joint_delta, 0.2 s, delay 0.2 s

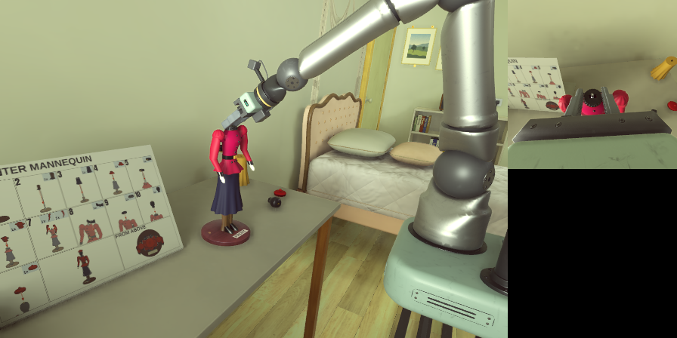R joints -65 14 -56 119 -23 4 -141, 602 101 340, 78 -2 -63, -2 -100 0, 34. Torso joints 469. Base. Camera 82 854 487, 48 -83 -29, -85 -52 7

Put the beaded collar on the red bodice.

R512498513498500505497513 B500500500
